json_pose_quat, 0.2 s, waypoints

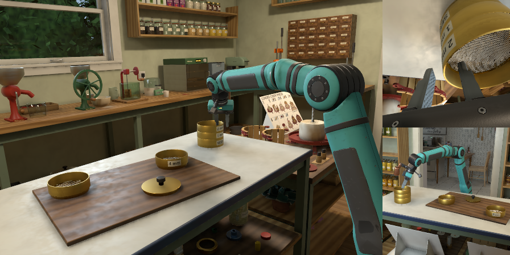R 876 -277 963, 24 -36 -90, 83 56 0, 36. Camera -49 770 1283, 72 -66 -23, -68 -73 -4
{"arm": {"position": [0.876, -0.277, 0.963], "rotation": [0.194, 0.457, 0.862, -0.104], "gripper": 0.036}}

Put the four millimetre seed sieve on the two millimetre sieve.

{"arm": {"position": [0.868, -0.237, 0.989], "rotation": [0.201, 0.392, 0.893, -0.089]}}
